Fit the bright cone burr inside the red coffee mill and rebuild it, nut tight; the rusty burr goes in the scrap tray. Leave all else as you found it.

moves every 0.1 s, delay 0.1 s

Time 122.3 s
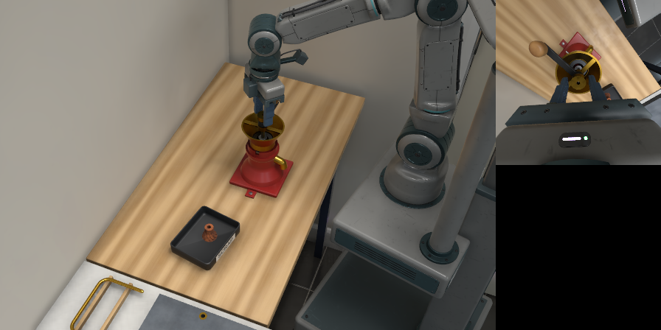C546 R514743529500600500543500410039e597656522

R500501500500472500500
R500502501500454500500
R500501501500446500500
R500500500500445500500
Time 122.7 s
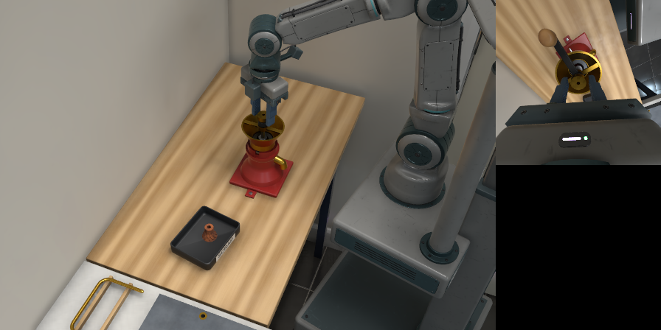C546 R514744529500600500573500431039e597656522

R500500500500445500500
R501500500500445500500
R501500500500445500500
R500499500500445500500
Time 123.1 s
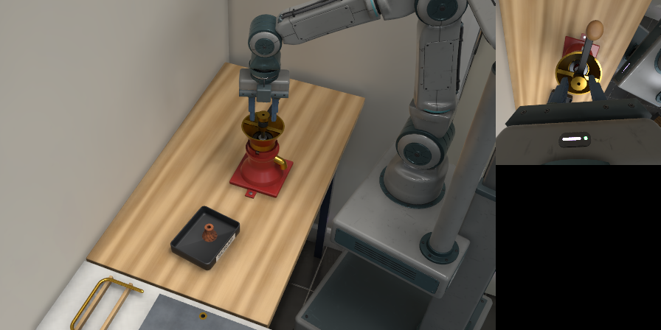C546 R514744529500600500600500506039e597656522

R500499500500446500500
R500500500500446500500
R500500500500445500500
R500500500501445500500
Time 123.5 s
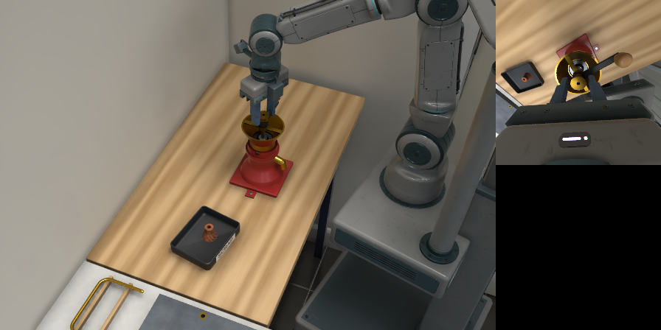C546 R514744529499600500565500576039e597656522

R500500500501445500500
R500499500500445500500
R500499501500445499500
R500500501500445500500
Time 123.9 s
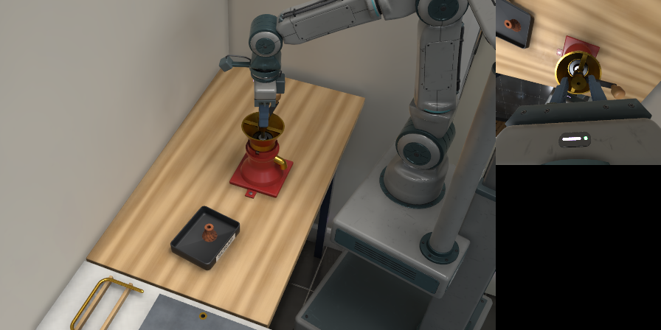C546 R514744529499600500490500599039e597656522

R500500500500445500500
R500500500501445500500
R500500500501445500500
R500500500500446500500
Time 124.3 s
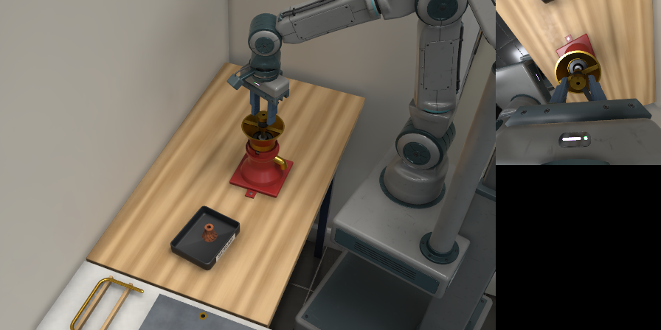C546 R514744529500600500421500561039e597656522

R501499500500446500500
R500499500500445500500
R500500500500445500500
R500500500500445500500
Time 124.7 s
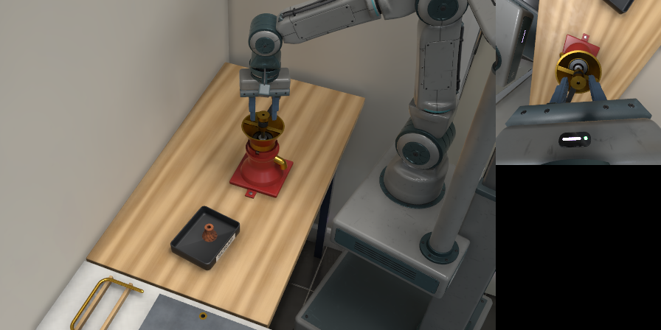C546 R514743529500600500401500485039e597656522

R500500500500445500500
R500499500500454500500
R500500500500475500500
R500500500500492500500
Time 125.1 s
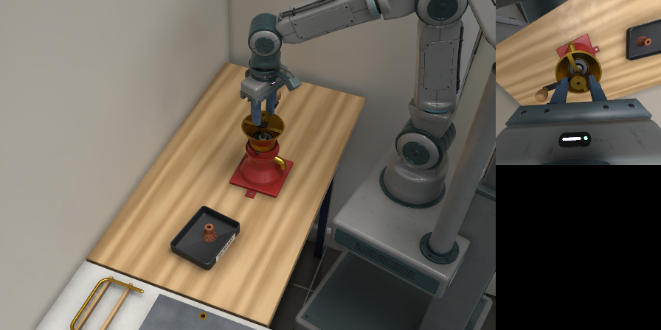C546 R514743529500600500439500421039e597656522

hold
R500500500500500500461
hold
hold
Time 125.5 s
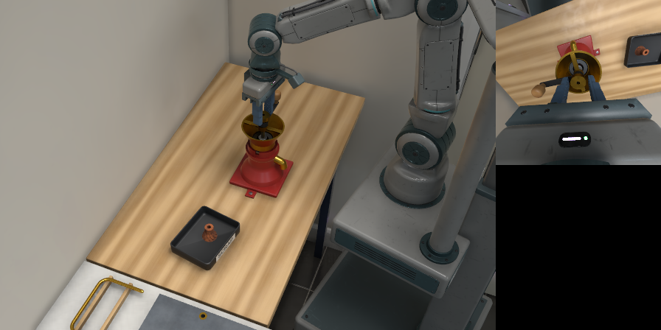C546 R514743529500600500445500417029e597656522

hold
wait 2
R500500500500523500500
R500500500500545500500
R500500500500554500500
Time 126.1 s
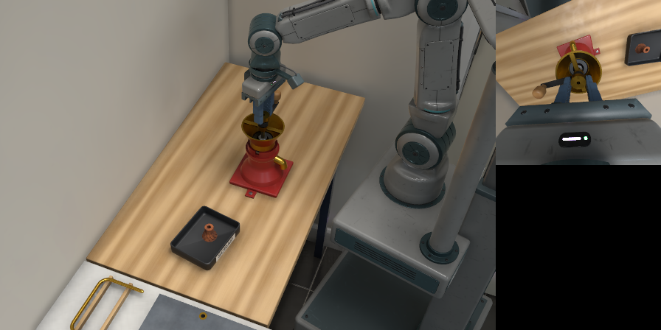C546 R514743529500600500435500424028e597656522

R500500500500555500500
R500500500500555500500
R500500500500555500500
R500500500500555500500
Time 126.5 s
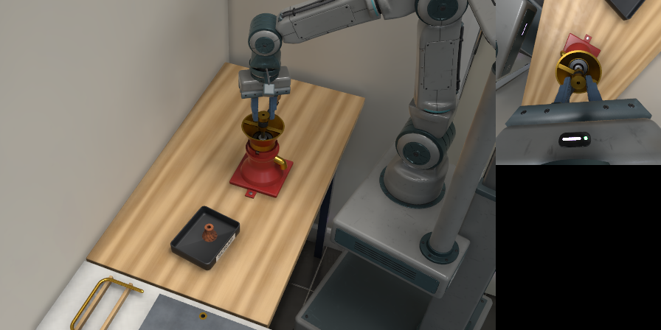C546 R514743529500600500400500494028e597656522

R500500500500555500500
R500500500500555500500
R500500500500554500500
R499500500500554500500
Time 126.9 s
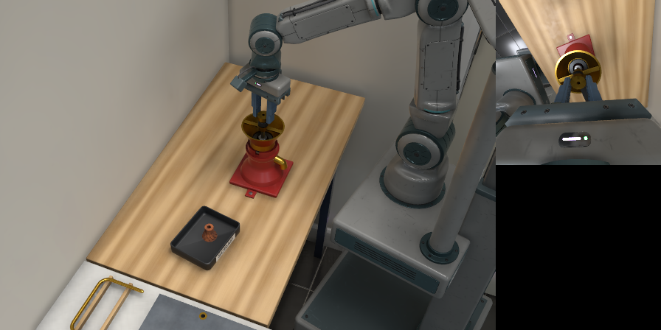C546 R515743529500600500427500568028e597656522

R499500500500555500500
R499500500500555500500
R499500500500555501500
R499500500500555501500
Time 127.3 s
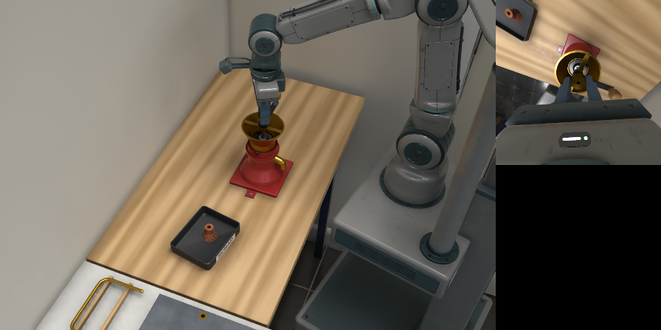C546 R515743529500600500498500600028e597656522

R499500500500555500500
R499500500500555500500
R499500500500555501500
R499500501500555501500
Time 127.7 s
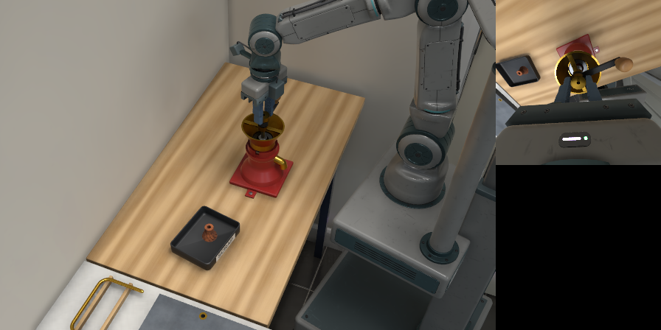C546 R515743529500600500571500570028e597656521

R500500501500555501500
R500500501500555500500
R500500501500555500500
R500500501500555501500
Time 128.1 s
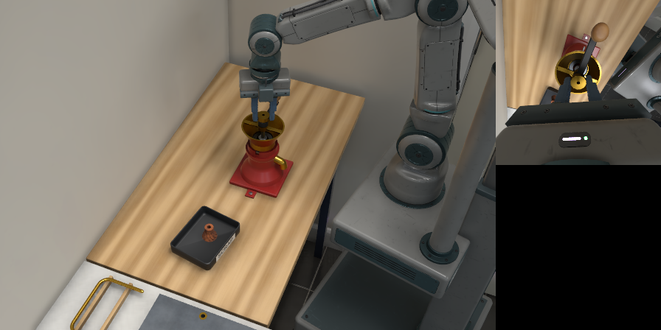C546 R514743529500600500600500497028e597656521

R500500501500555501500
R500500501500555500500
R500500501500551500500
R500500500500532501500
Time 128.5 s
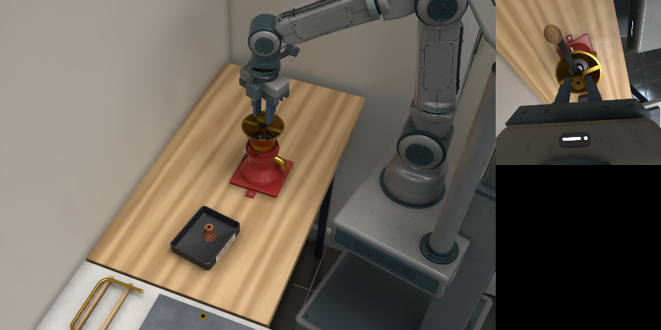C546 R514744529500600500566500425028e597656521

R500500500500512500500
hold
hold
R500500501500500500511
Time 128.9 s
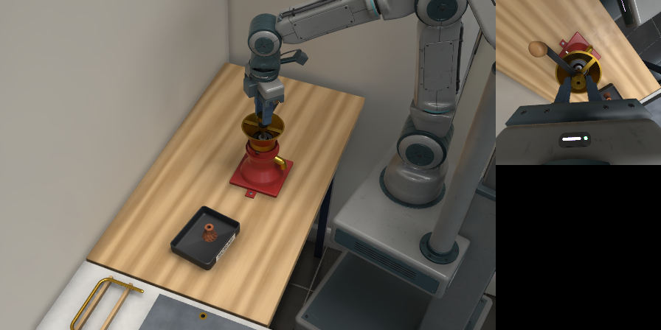C546 R514744529500600500542500409028e597656521

hold
hold
hold
R500500499500496500500
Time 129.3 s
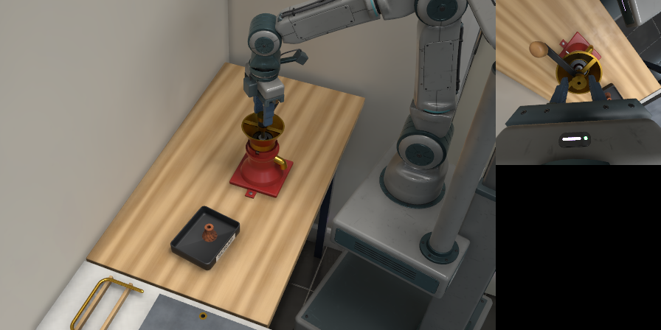C546 R514744529500600500542500409039e597656521

R500500499500477500500
R500500500500457500500
R501500501500448500500
R501500500500446500500
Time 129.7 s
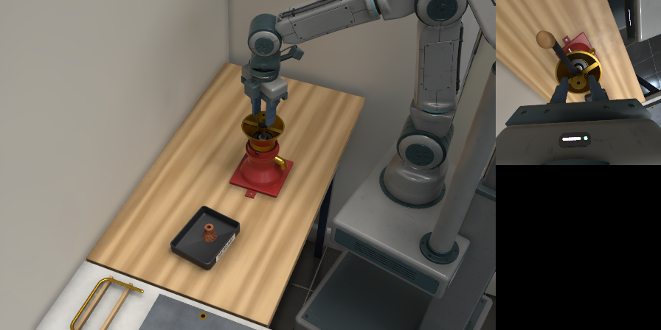C546 R514744529500600500569500428039e597656521

R500500500500445500500
R500500500500445500500
R500500500500445500500
R500500500500445500500
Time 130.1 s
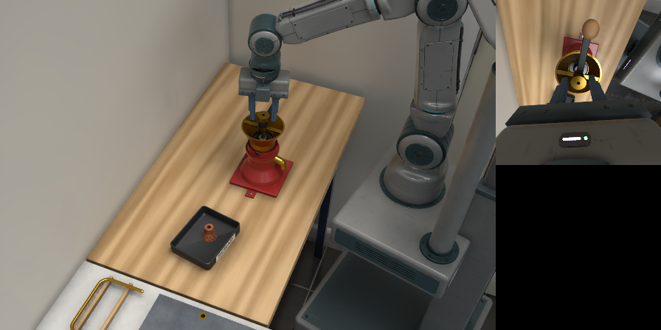C546 R514744529500600500600500499039e597656521

R500500500500445500500
R500500500500445500500
R500500500500446500500
R500500500500446500500
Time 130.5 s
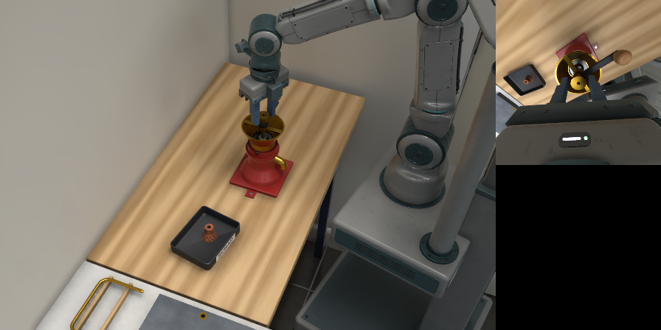C546 R514744529500600500569500572039e597656521

R500500500500445500500
R500500500500445500500
R500500501501445500500
R500500501501445500500
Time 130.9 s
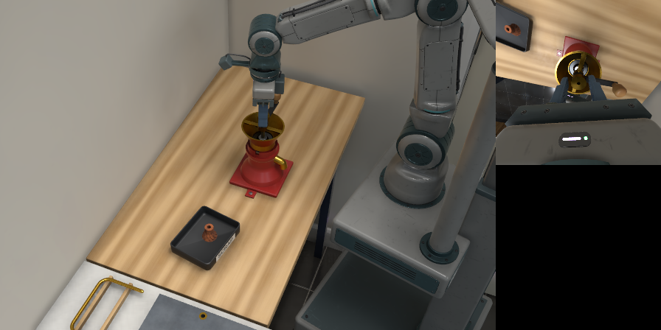C546 R514744529500600500496500600039e597656522

R501500500500445500500
R500500500500445500500
R500500500500445500500
R500500500500446500500
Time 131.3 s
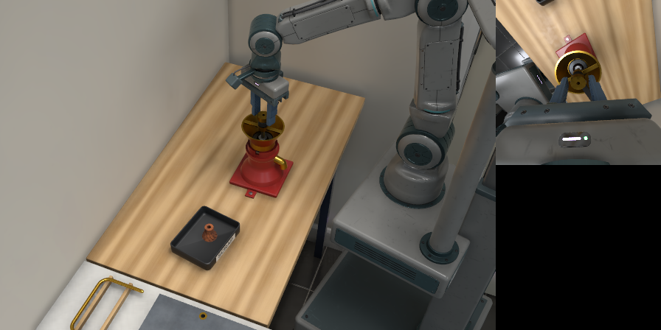C546 R514744529500600500425500566039e597656522

R500500500500446500500
R500499500500445500500
R500499500500445500500
R500500500500445500500
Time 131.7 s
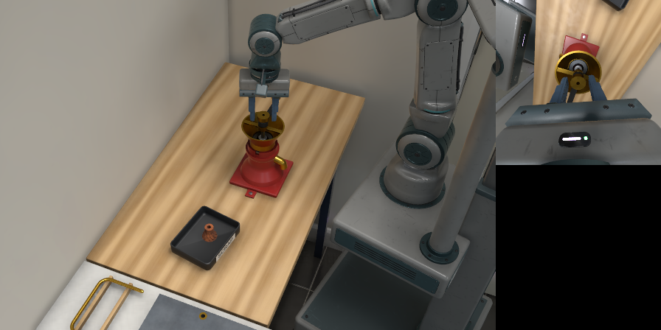C546 R514744529500600500400500491039e597656522

R500500500500445500500
R500500500500449500500
R500500500500468500500
R500500500500488500500
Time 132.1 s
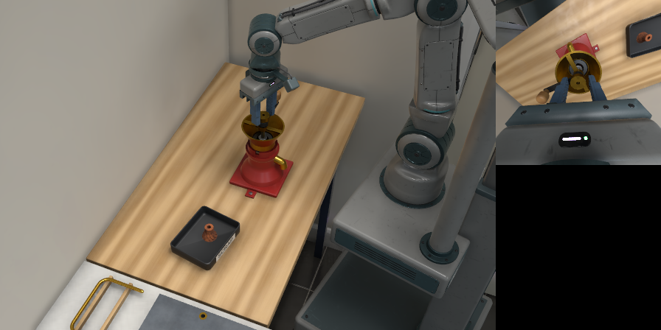C546 R514744529500600500436500423039e597656522

hold
R500500500500500501461
hold
hold
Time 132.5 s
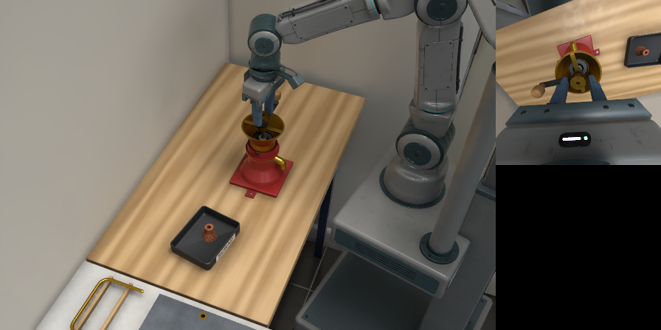C546 R514744529500600500445500417035e597656522

hold
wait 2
R500500500500523500500
R500500500500545500500
R500500500500554500500
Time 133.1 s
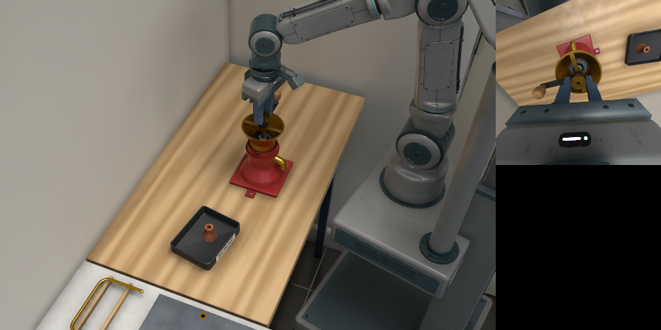C546 R514744529500600500435500424028e597656522

R500500500500554500500
R500500500500555500500
R500500500500555500500
R500500500499555500500
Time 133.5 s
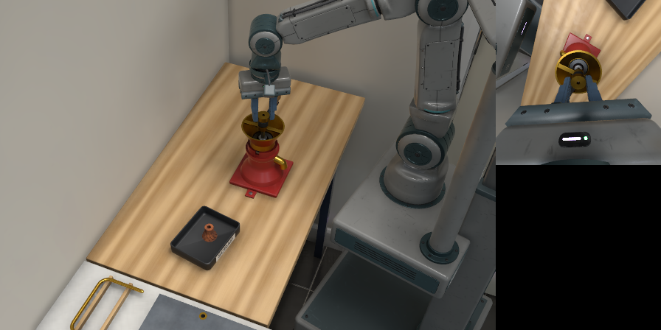C546 R514744529500600500400500494028e597656521

R500500500499555500500
R500500500500555500500
R499500500500555500500
R499500500500555500500
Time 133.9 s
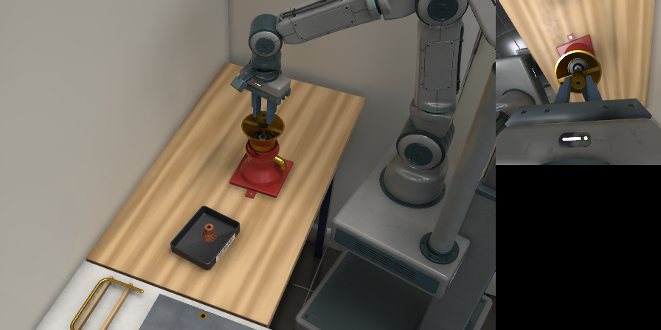C546 R515744529500600500427500568028e597656521

R499500500500555500500
R499500500500555500500
R499500500500555501500
R499500500500555501500
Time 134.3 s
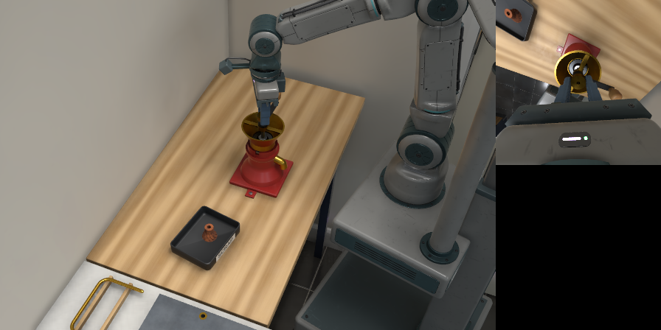C546 R515744529500600500499500600028e597656521

R499500500500555500500
R499500500500555500500
R499500501500555501500
R499500501500555501500
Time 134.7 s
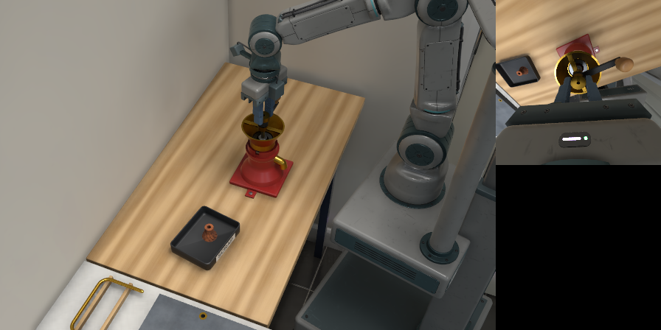C546 R515744529500600500572500570028e597656521

R499500501500555501500
R500500501500555501500
R500500501500555501500
R500500501500555501500
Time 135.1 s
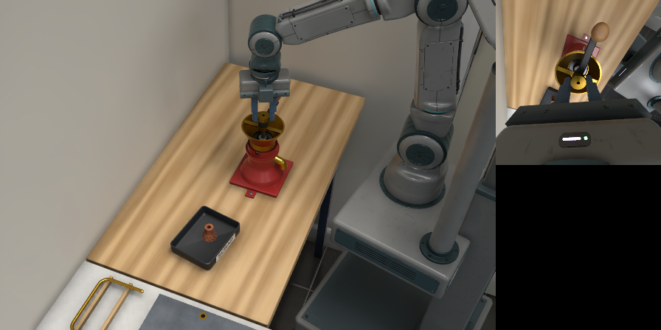C546 R514744529500600500600500496028e597656521

R500500501500555501500
R500500501500555500500
R500500501500551500500
R500500501500532500500
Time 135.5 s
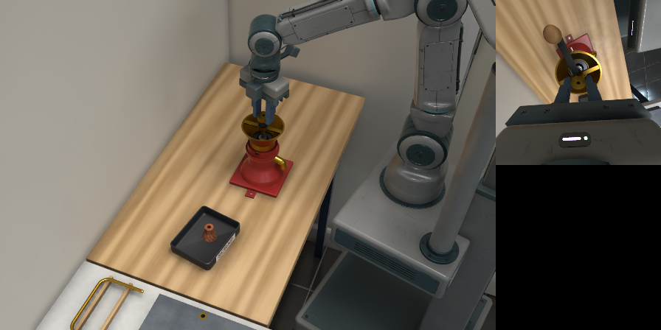C546 R514744529500600500566500425028e597656521

R500500501500512500500
hold
hold
R500500500500500500511
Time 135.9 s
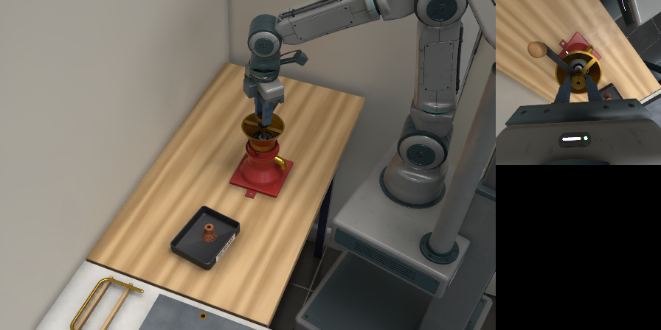C546 R514744529500600500542500409028e597656521

hold
hold
hold
R501500500500496500500
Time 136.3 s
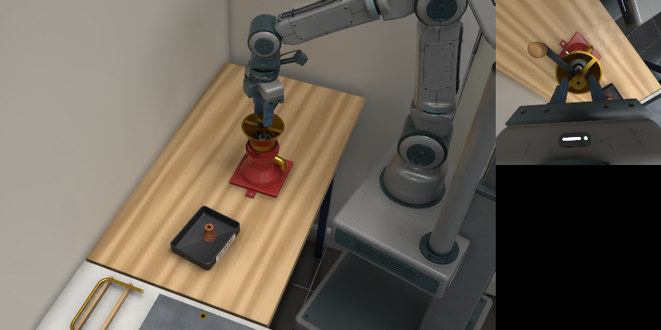C546 R514744529500600500542500409039e597656521

R501500500500477500500
R500500500500457500500
R500500501500447500500
R500500501500446500500
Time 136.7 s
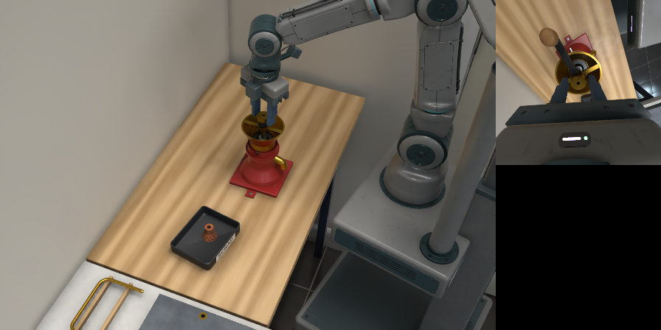C546 R514744529500600500576500435039e597656521

R500500500500445500500
R500500499500445500500
R500500500500445500500
R500500500500445500500
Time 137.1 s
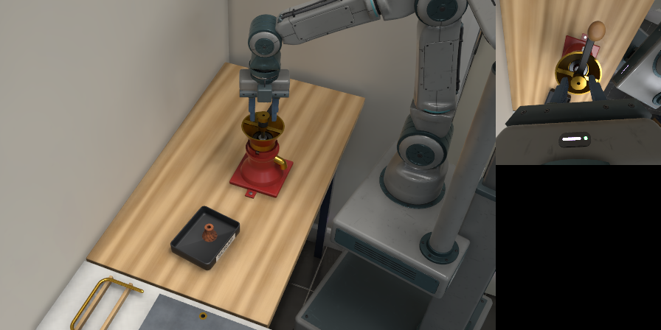C546 R514744529500600500600500510039e597656521

R500500500500445500500
R500500500500446500500
R500500500500446500500
R500500500500445500500
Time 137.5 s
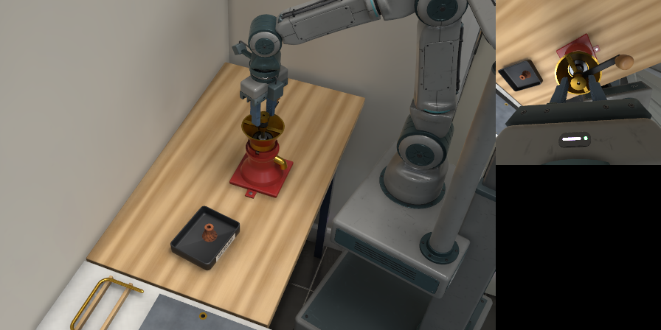C546 R514744529500600500562500578039e597656521

R500500500500445500500
R500500500501445500500
R500500500501445500500
R500500500500445500500
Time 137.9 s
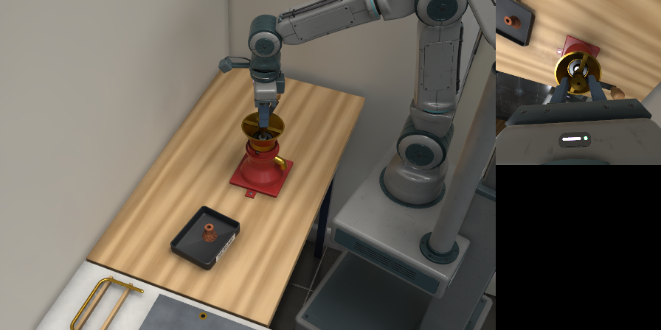C546 R514744529500600500486500599039e597656521

R500500501500445500500
R501500501500445500500
R501499500500446500500
R500499500500446500500
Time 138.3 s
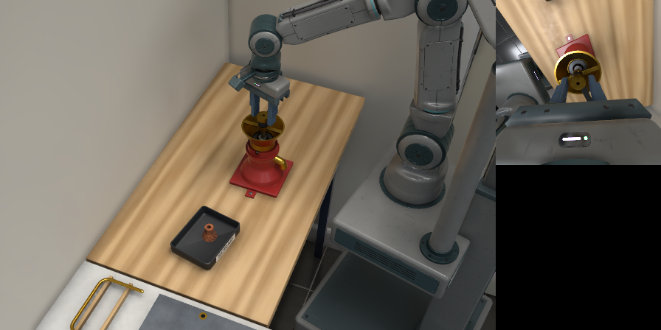C546 R515744529500600500418500558039e597656521

R500500500501445500500
R500500500501445500500
R500500500500445500500
R500500500500445500500
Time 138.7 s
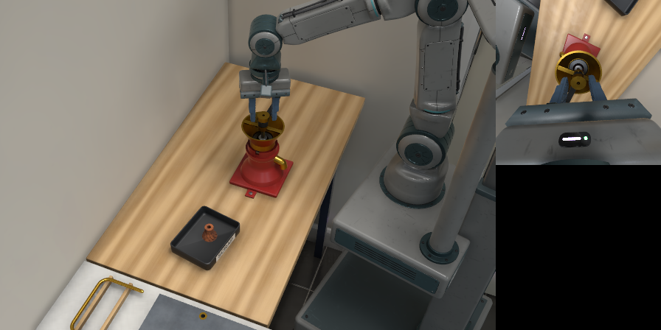C546 R514744529500600500402500481039e597656521

R500500500500445500500
R500500500500449500500
R500500500500468500500
R500500500500488500500
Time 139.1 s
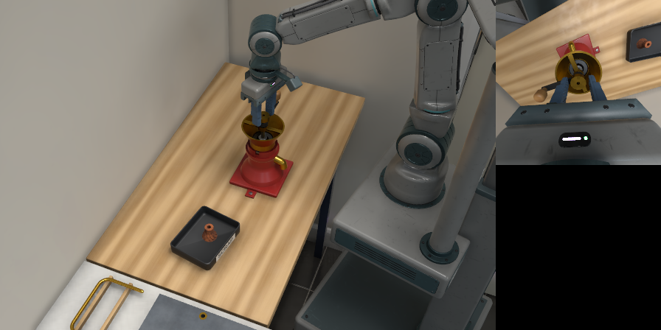C546 R514744529500600500441500419039e597656522

hold
R500500500500500500461
hold
R500500500
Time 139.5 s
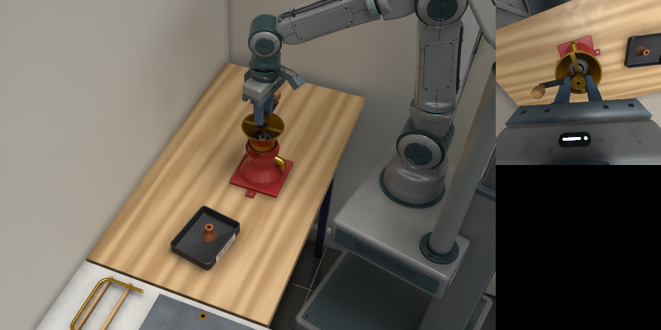C546 R514744529500600500445500417029e597656522

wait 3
R500500500500523500500
R500500500500545500500
R500500500500554500500
R500500500500555500500
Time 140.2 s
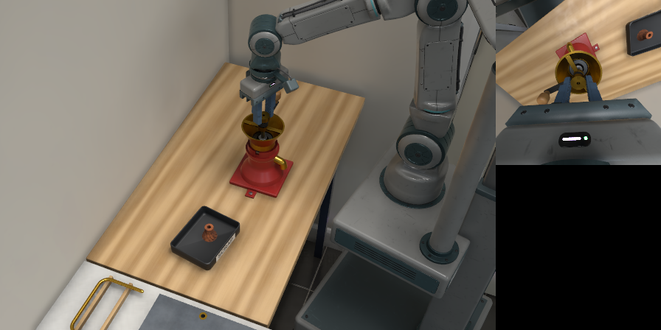C546 R514744529500600500421500438028e597656522

R500500500500555500500
R500500500500555500500
R500500500500555500500
R500500500500555500500
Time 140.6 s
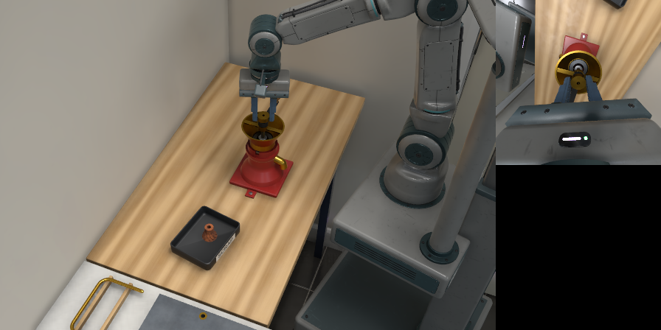C546 R514744529500600500401500514028e597656521

R500500500500555500500
R500500500500555500500
R500500500500555501500
R500500500500554501500
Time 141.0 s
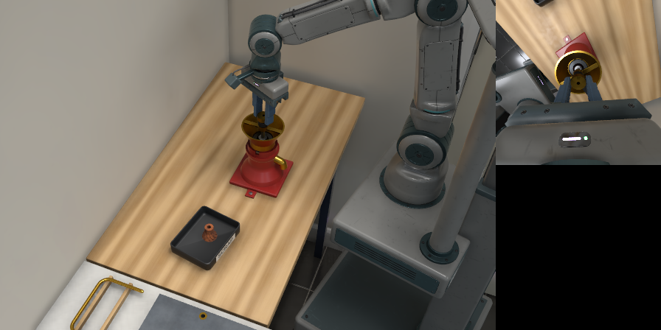C546 R515744529500600500442500582028e597656521

R500500500500554500500
R500500500500555500500
R499500500500555500500
R499500500500555500500
